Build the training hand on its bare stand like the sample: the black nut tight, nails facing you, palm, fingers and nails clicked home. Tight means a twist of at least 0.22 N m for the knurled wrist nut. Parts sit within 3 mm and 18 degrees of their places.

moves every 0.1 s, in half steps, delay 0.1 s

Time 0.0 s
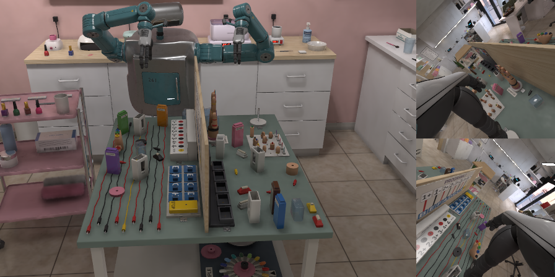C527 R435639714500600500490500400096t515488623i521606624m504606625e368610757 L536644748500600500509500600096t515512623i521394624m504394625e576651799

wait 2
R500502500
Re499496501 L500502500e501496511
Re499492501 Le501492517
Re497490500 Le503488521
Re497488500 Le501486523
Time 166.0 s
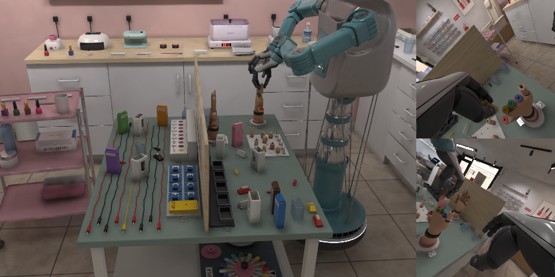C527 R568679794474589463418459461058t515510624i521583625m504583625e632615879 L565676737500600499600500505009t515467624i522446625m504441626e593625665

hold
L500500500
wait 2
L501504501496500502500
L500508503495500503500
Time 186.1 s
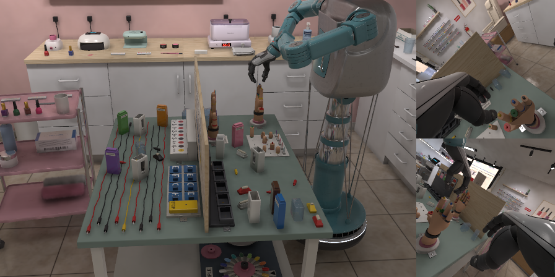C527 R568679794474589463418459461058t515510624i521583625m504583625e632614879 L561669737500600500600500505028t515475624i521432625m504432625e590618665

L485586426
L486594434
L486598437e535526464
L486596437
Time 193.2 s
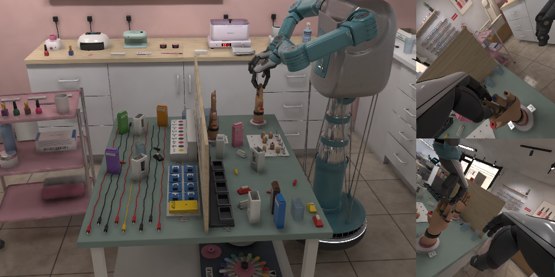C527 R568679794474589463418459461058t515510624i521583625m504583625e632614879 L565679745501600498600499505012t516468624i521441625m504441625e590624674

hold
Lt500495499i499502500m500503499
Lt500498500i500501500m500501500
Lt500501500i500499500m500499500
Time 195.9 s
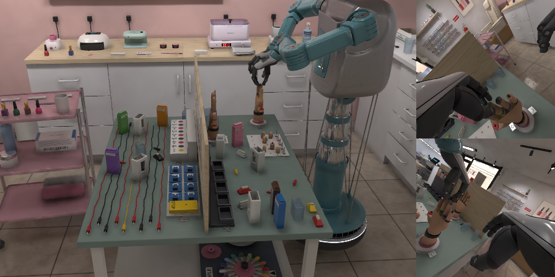C527 R568679794474589463418459461058t515510624i521583625m504583625e632614879 L566675746500600500600500505011t516466625i521439626m504441626e589622673

L500500500i500507499m500500499
Lt500495498i499503498m500503498
Lt500490497i499505497m500505498
L500502500
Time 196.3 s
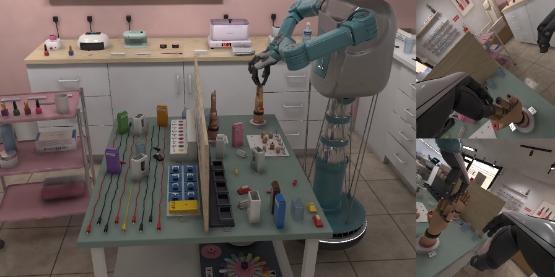C527 R568679794474589463418459461058t515510624i521583625m504583625e632614879 L565675746500600500600500505006t515465625i521446625m504442625e589622673

L500506500
L500510500t500492498i500504499
L501514499t500491498m500505499e500500500
L503520497t500491497i500505498m500505498
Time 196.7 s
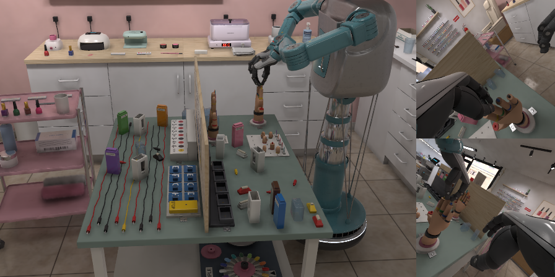C527 R568679794474589463418459461058t515510624i521583625m504583625e632614879 L565675746500600500600500505002t516462624i521447624m504443625e589622673

L503524497t501490497i499506498m501506498
L504528496t501489496
L504532496t501488496i499507498
Lt501487495i499507497m501507497
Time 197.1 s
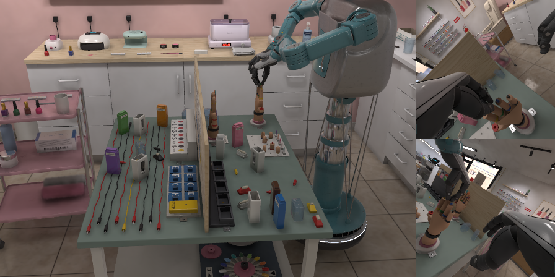C527 R568679794474589463418459461058t515510624i521583625m504583625e632614879 L565675746499600500600501505001t516461624i521448625m504442626e589622673

L504532496
hold
hold
L503518497t501488496i499506497m500506498
L501508499t500498499i500498499m500500499
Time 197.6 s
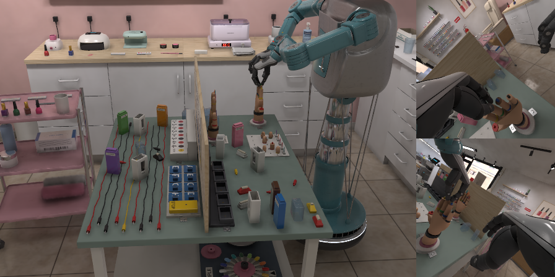C527 R568679794474589463418459461058t515510624i521583625m504583625e632615879 L565675746498600501600502505001t516461623i521447625m504442626e589622673

L501506499t500510501i500488501m500492500
L501502499t500515501i500484501m500489500
L501488499t499516501m501490500
L500474494
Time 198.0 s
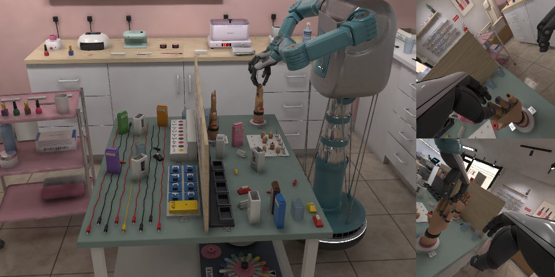C527 R568679794474589463418459461058t515510624i521583625m504583625e632615879 L566675746500600500600500505022t516471624i521434625m504433625e589622673

L501476474500502500500t500503500
L504490447501504499500e511484443
L507518426501510499500t500499500e525490418
L508542416500518500500
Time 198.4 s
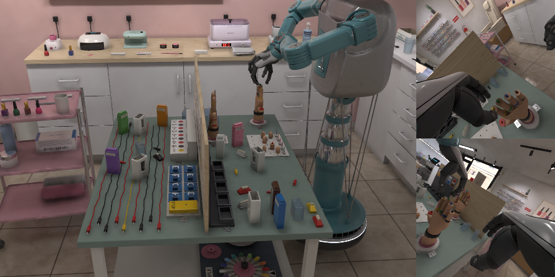C527 R568679794474589463418459461058t515510624i521583625m504583625e632614879 L566672738500600500600500502031t515476624i521431625m505430625e590619667

L510558413499522499500
L510560413500524497500
L510562413500526497500e563496411
L510560413501526499500e564488418
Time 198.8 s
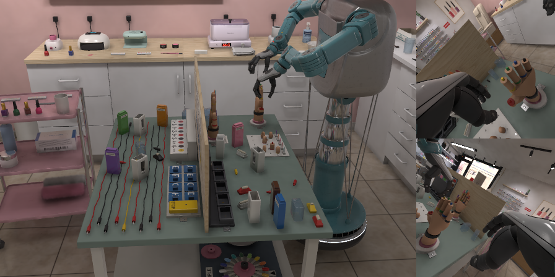C527 R568679794474589463418459461058t515510624i521583625m504583625e632614879 L568683720501600500599499486030t515476624i521431625m505430625e600620648

L510560413500522500500
L509560414500518500500
L509562414500512500500
L510562413
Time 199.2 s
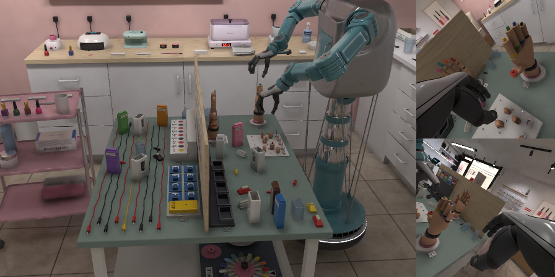C527 R568679794474589463418459461058t515510624i521583625m504583625e632614879 L570696702502600499596498471030t515476624i521431625m505430625e613618633

L510560413
L510558416
L508554424e532498482
L507546434
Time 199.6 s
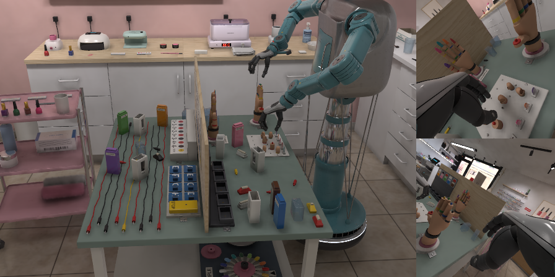C527 R568679794474589463418459461058t515510624i521583625m504583625e632614879 L572708685502600499595498470030t515476624i521431625m505430625e624619625

L504534450
L505526464
L502514480
hold
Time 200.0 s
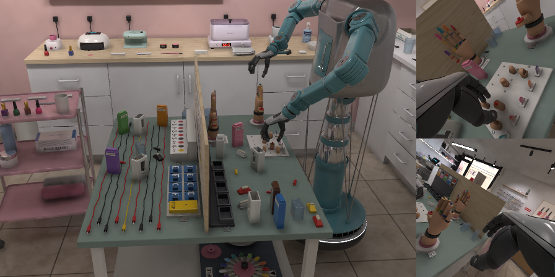C527 R568679794474589463418459461058t515510624i521583625m504583625e632614879 L573715675502600500595498470030t515476624i521431625m505430625e628619623

hold
hold
L501508514
L503516524501500501500
L503528521
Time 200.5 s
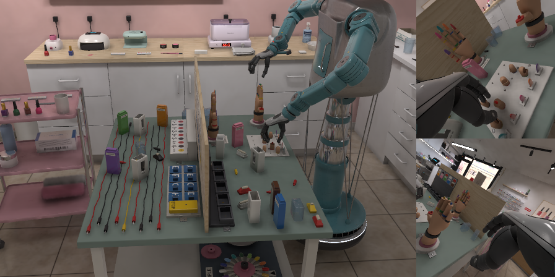C527 R568679794474589463418459461058t515510624i521583625m504583625e632614879 L573716675502600500596498470030t515476624i521431625m505430625e628620624

L501534511
L500530506
L500522500
L500512500
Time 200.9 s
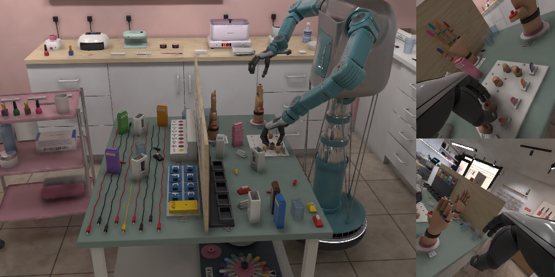C527 R568679794474589463418459461058t515510624i521583625m504583625e632614879 L573722678501600500596499470030t515476624i521431625m505430625e627625626

hold
hold
hold
Lt500496500i500505500m500504500
hold
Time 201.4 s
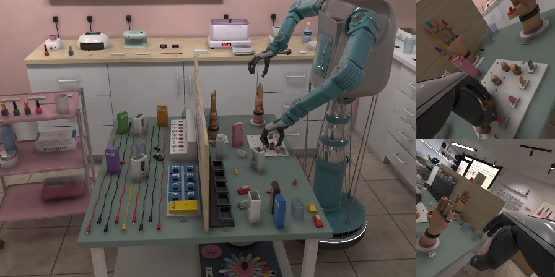C527 R568679794474589463418459461058t515510624i521583625m504583625e632614879 L573724679501600500596499470030t515475624i521431625m505431625e627626627

Lt500496500i500505500m500504500
Lt500496500i500505500m499504500
Li500505500m499504500
Lt500497500i500505500m500504500
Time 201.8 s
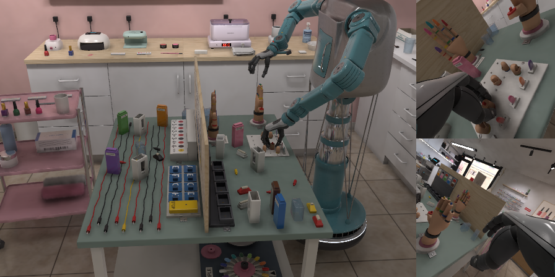C527 R568679794474589463418459461058t515510624i521583625m504583625e632614879 L573724679501600500596499470018t515470624i521438626m504436625e627626627

Lt500496500i500506500m500505500
Lt499500500i500501500m501500500
Lt500496499i500503499m500500499
Lt501491498i500504498m500501499
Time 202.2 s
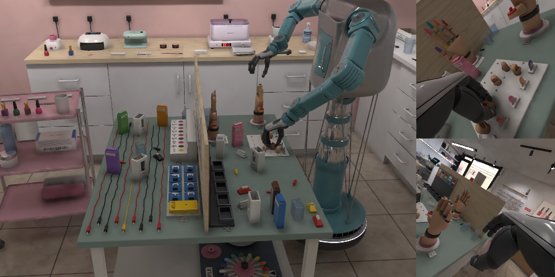C527 R568679794474589463418459461058t515510624i521583625m504583625e632614879 L573723679501600500596499470016t515470625i521441626m504438625e627626627

Lt501489497i499506498m500503499
Lt501494498i499503498m500502499
L500490503t501493498i499505498m500504499
L499474507
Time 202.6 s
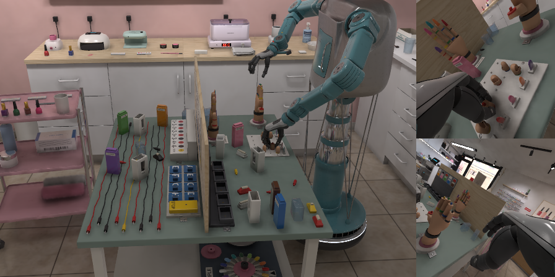C527 R568679794474589463418459461058t515510624i521583625m504583625e632614879 L573723679501600500596499470014t515468624i521441625m504438625e627626627

L497460524499498501500i500505499
L493452547499494501500
L489446573500488500500e464498519
L487444590500484500500e450506533
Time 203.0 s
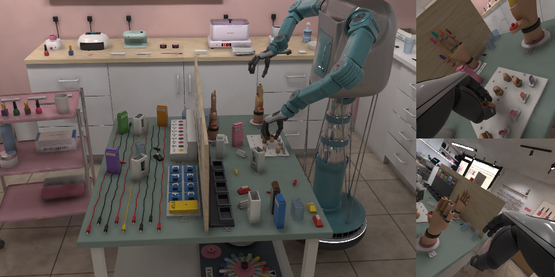C527 R568679794474589463418459461058t515510624i521583625m504583625e632614879 L572715685500600500596500473013t516468624i521442625m504438625e626624626

L486444600500480500500e442516545
L487444603500476500500t500492498i500505498e438524558
L485444602500476500500t500491498i500506498e436526569
L485446602500476500500t501490497m500504498e435524579
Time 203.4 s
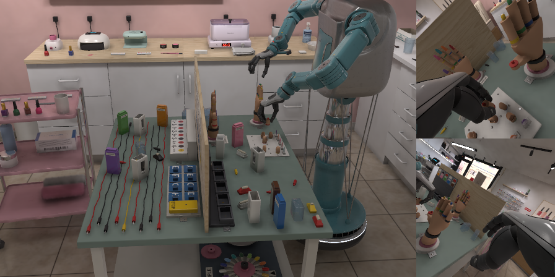C527 R568679794474589463418459461058t515510624i521583625m504583625e632614879 L569702709500600500600500490013t515468624i522442625m504438625e611628639

L486450597499480501500i499506498e440520583
L488454589499484501500e447514581
L490466571499488501500
L492482554500492500500
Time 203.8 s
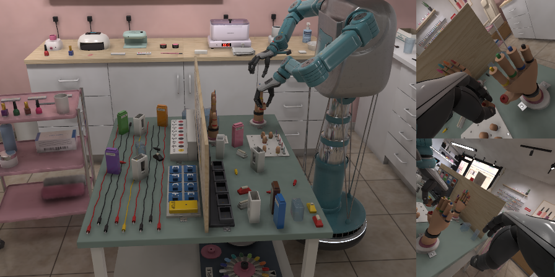C527 R568679794474589463418459461058t515510624i521583625m504583625e632614879 L567693725500600500600500502012t515468624i521442625m503439625e602631652

L494492534t500493498i500504499m501503499
L498498514
hold
hold
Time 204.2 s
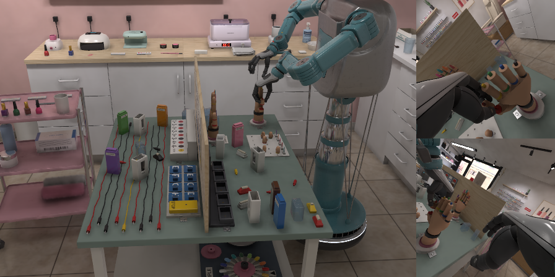C527 R568679794474589463418459461058t515510624i521583625m504583625e632614879 L566691731500600500600500504013t515468624i522442625m504438625e599633660

hold
L500502500
L499504501
L500508503
L500512506500500503500
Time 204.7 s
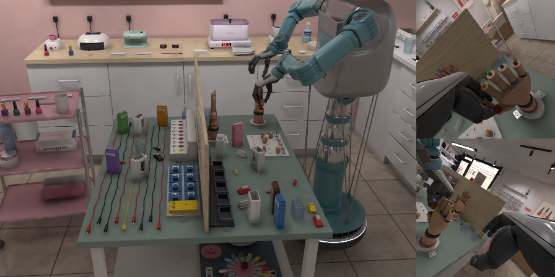C527 R568679794474589463418459461058t515510624i521583625m504583625e632614879 L566692731500600500600500504013t515468624i522442625m504438625e599633660

L500512506
L500510503
L500512503
L499512501
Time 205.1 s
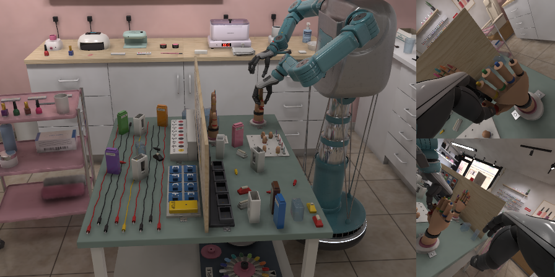C527 R568679794474589463418459461058t515510624i521583625m504583625e632614879 L566694732499600500600501504013t515468624i522442625m504438625e599634661

L500510500
L501510499
L500510500t501493499m500504499
L500506500
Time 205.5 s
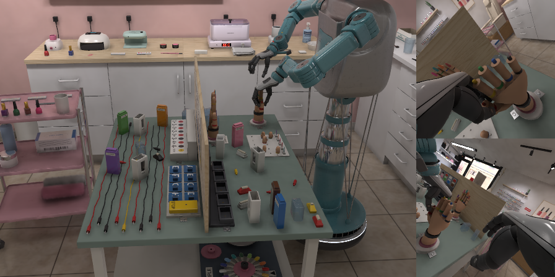C527 R568679794474589463418459461058t515510624i521583625m504583625e632614879 L566697732499600500600501504013t515468624i522442625m504438625e600635661

hold
Lt502492498
Lt502491497i499505498m500505498
Lt502490497i499506498
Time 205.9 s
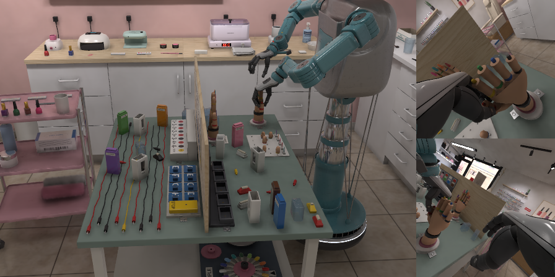C527 R568679794474589463418459461058t515510624i521583625m504583625e632614879 L566697732499600500600501504013t515468624i522442625m504438625e600636661

Lt501495499i500503499m500503499
Lt499500500i500501500m501500500
Lt500501500i500499500m500499500
Lt500502500i500498500m500498500
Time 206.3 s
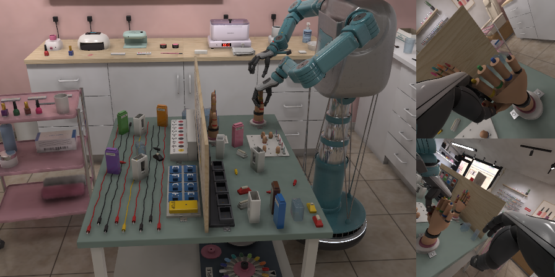C527 R568679794474589463418459461058t515510624i521583625m504583625e632614879 L566697732499600500600501504014t515469624i521442626m504438625e600636661

Lt500502500i500498500m500498500
L500500500t500503500i500497500m500497500
Lt500503500i500496500m500496500
Li500495500m500498500
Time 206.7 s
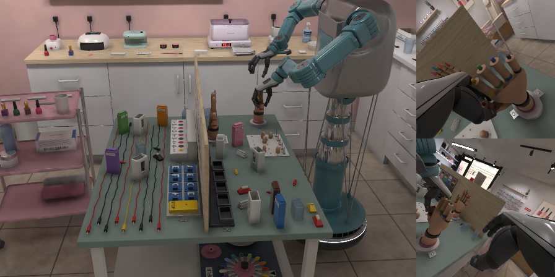C527 R568679794474589463418459461058t515510624i521583625m504583625e632614879 L566697732499600500600501504020t515471624i521439625m504435625e600636661

Li500496500
Lm500501500
hold
hold
L500496500
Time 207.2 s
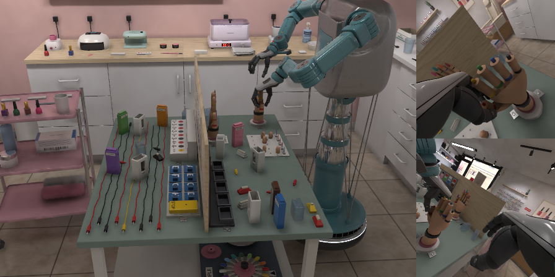C527 R568679794474589463418459461058t515510624i521583625m504583625e632614879 L566697732499600500600501504024t515473624i522434625m504434625e600636661

L500488500500500497500
L500482500e491486498
L500480500
L500486500
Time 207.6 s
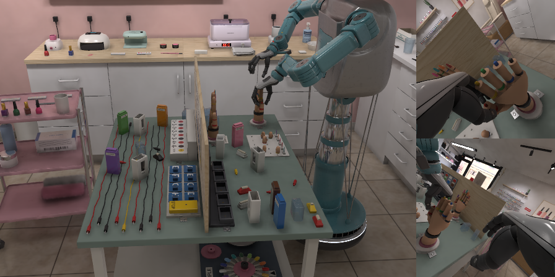C527 R568679794474589463418459461058t515510624i521583625m504583625e632614879 L566694732500600500600500504024t515473624i522434625m504434625e599634661

L500492500
hold
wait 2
Lt500495500i500505500m500505500
hold
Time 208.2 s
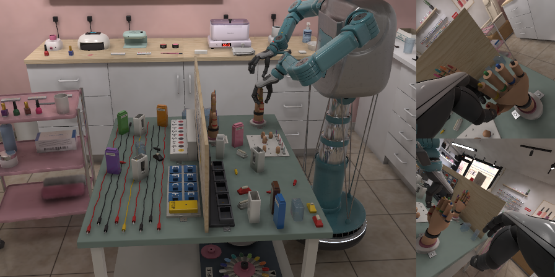C527 R568679794474589463418459461058t515510624i521583625m504583625e632614879 L566693732500600500600500504024t515473624i522434625m504434625e599633661

Lt500495500i500506500m500506500
Lt500495500i500506500m500506500
Lt500496500i500506500m501500500
Lt500496500i500506500
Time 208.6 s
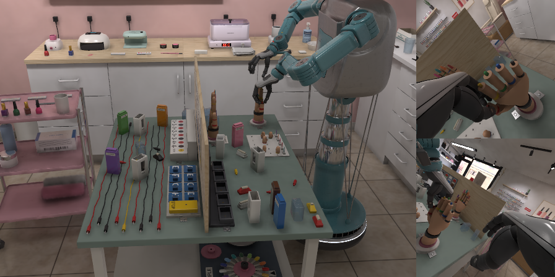C527 R568679794474589463418459461058t515510624i521583625m504583625e632614879 L566693732500600500600500504012t515467624i522441626m504440626e599633661

Lt500495500i500506500
Lt500494500i499506500
Lt500494500
Lt500495499m499501499
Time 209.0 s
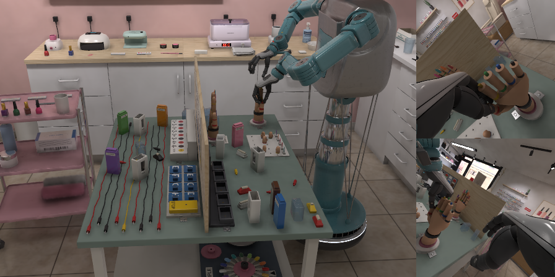C527 R568679794474589463418459461058t515510624i521583625m504583625e632614879 L566693733500600500600500504006t515463625i522446627m505439626e599633661

Lt501492498i500507498m500504499
Lt501491497i500508498m500505499
L500504500t501490496i499508497
L500508500t501489496
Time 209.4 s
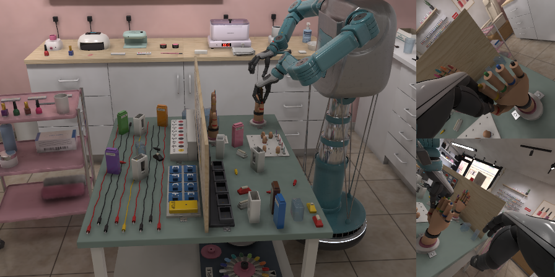C527 R568679794474589463418459461058t515510624i521583625m504583625e632615879 L566692733500600500600500504001t515461625i522450625m504440626e599633661

L501512499t501488496i499507497m500505498
L503516497t502487495i499508497
L503522497t502486495
L504526496t503484494i499507497m500505498
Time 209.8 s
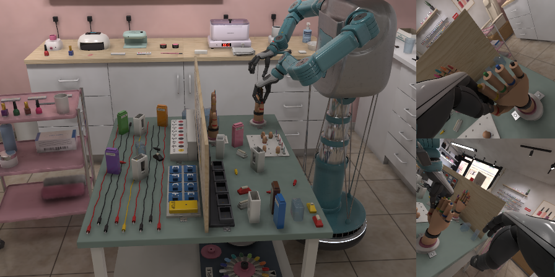C527 R568679794474589463418459461058t515510624i521583625m504583625e632614879 L566693733499600500600501504000t514461625i521453624m504440625e599633661

L505530494t503483494i499508496
L505530494
L505532494
hold
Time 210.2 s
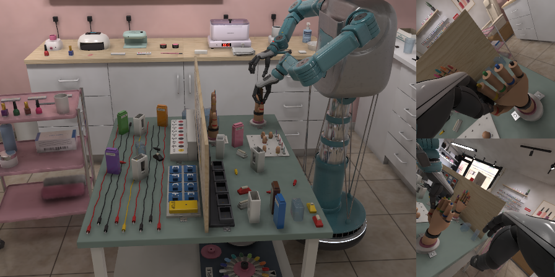C527 R568679794474589463418459461058t515510624i521583625m504583625e632614879 L566693733498600500600502504000t514461624i522454624m504439625e599634661

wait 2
L501520496t503485495i498506498
L500510497t502495497i499498500m501502499
L500506497t502506499i500487501m501498500
L500504497t502511500i501481502m501496500
L500488494i500480501m500496501
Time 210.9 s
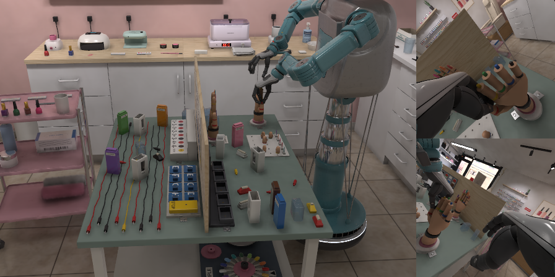C527 R568679794474589463418459461058t515510624i521583625m504583625e632615879 L566693733500600500600500504001t514461623i521451624m504438624e599634661

L499472489501498499500t500507501i499489500m500496501e495482488
L498472466500492500500i499498500m500499501e502478470
L499488438500484500500e516484455
L499514414500466500500e530502451
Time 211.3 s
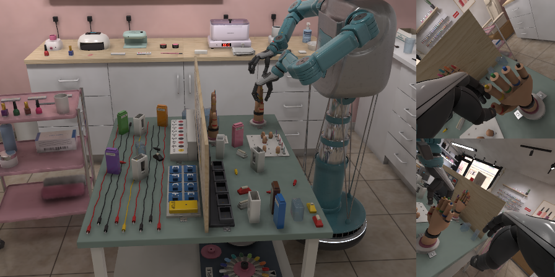C527 R568679794474589463418459461058t515510624i521583625m504583625e632614879 L566689730500600500600500506023t515471624i521433625m504434625e599631658

L500538401499450499500e536516460
L499550398499436499500e536524471
L499552398499428499500e533526481
L501554399499424499500e530526487
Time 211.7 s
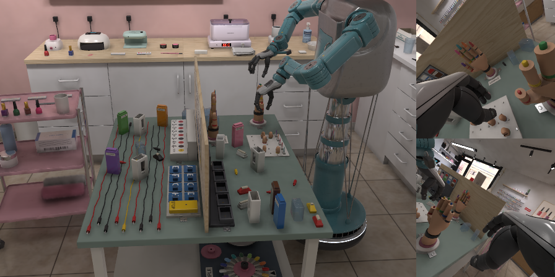C527 R568679794474589463418459461058t515510624i521583625m504583625e632614879 L566695710501600500592499538023t515472624i521434626m504434626e605633650

L500552401497424500500e528524490
L500552401497426500500e526522491
L500552401499432499500e525518490
L500548406499442499500e523512489
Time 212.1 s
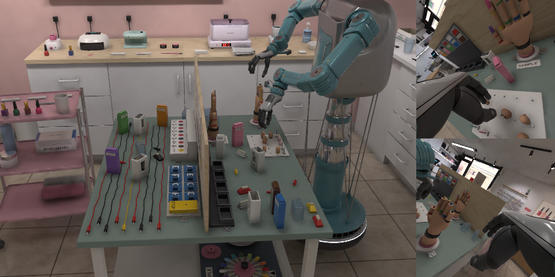C527 R568679794474589463418459461058t515510624i521583625m504583625e632614879 L566707687502600500554499584023t515472624i521434626m504434626e613639646

L499540419499454501500e518508489
L499530438499470501500
L502522456500482500500
L500512476500492500500
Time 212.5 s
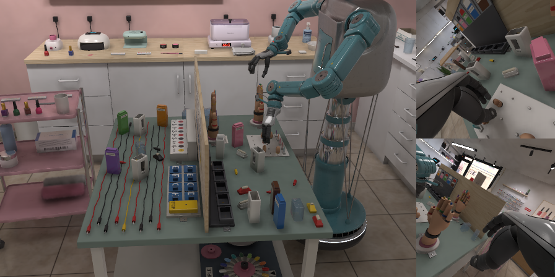C527 R568679794474589463418459461058t515510624i521583625m504583625e632615879 L566715672502600500528500596023t515472624i521434626m504434626e615640645

hold
hold
hold
L493502505500504500500
L488506508499510501500
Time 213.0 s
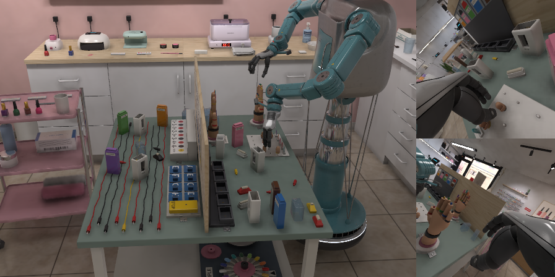C527 R568679794474589463418459461058t515510624i521583625m504583625e632615879 L566716669502600500525500597023t515472624i521434626m504434626e616640644

L485512508500512503500
L486516509500512503500
L492520506
L496518502
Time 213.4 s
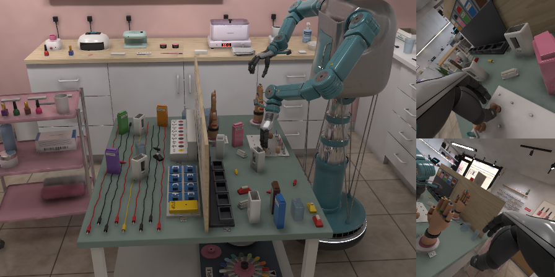C527 R568679794474589463418459461058t515510624i521583625m504583625e632615879 L563718671500600500532500595023t515472624i521434626m504434626e616641645

L500512500
hold
hold
hold
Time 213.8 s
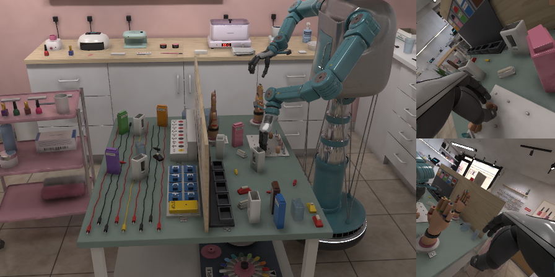C527 R568679794474589463418459461058t515510624i521583625m504583625e632615879 L562721671500600500533500595023t515472624i521434626m504434626e615642647

Lt500495500i500506500m500506500
hold
Lt500495500i500507499m500506499
Lt500496500i500507499m500506499
Lt500496500m500506500
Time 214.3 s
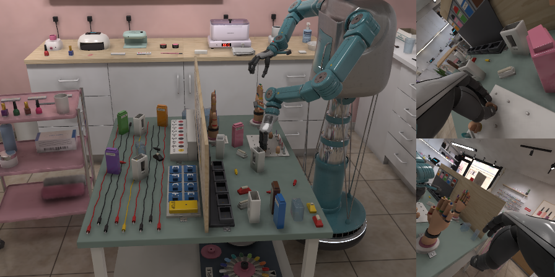C527 R568679794474589463418459461058t515510624i521583625m504583625e632615879 L562721671500600500533500595011t515467624i521441625m504441625e616642647

Lt500496500i500504500
Lt500501500i500504500m499500500
Lt500496499i500501500m500501499
Lt501491497i500503498m500502498
